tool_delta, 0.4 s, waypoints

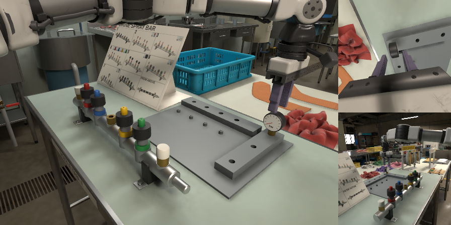R 280 236 523, -2 100 0, -76 -1 -65, 44. Base. Camera 351, 0 45 89, 100 -1 0

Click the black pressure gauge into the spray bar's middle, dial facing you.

R500498502501500500500 B500500500
